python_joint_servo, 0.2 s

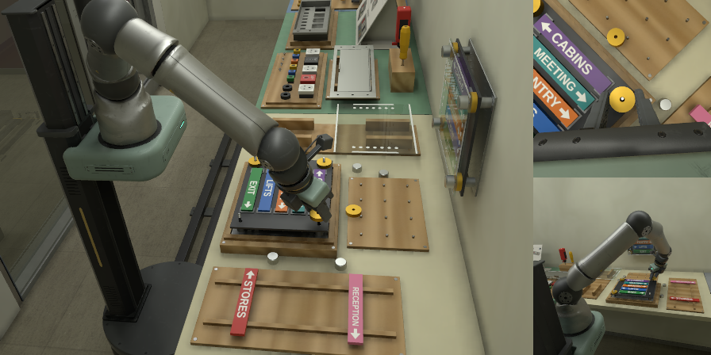R joints 65 50 39 93 -4 44 -84, 548 -276 83, 28 34 -90, 77 -64 0, 35. Torso joints 538. Base. Camera 606 -1113 786, -15 79 -59, 99 14 -7
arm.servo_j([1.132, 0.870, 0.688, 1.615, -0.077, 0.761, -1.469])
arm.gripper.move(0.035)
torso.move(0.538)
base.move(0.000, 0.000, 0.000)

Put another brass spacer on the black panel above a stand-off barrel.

arm.servo_j([1.130, 0.878, 0.685, 1.617, -0.080, 0.752, -1.471])
arm.gripper.move(0.025)
